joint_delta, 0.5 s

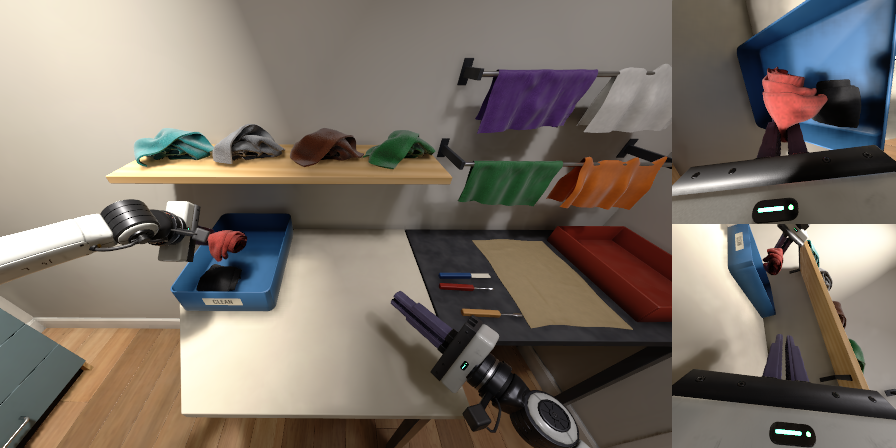R joints -25 27 -4 121 109 -22 26, 440 -139 144, 78 63 0, 24 -30 92, 7. L joints 81 62 -91 99 -126 49 -42, 632 340 153, 67 -2 -74, -74 3 -67, 10. Torso joints 392. Base. Head 0 38. Camera 156 0 574, 79 0 -61, 0 -100 0

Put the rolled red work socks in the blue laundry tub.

R500492502494504493489502 L461396487277513377444497 T503
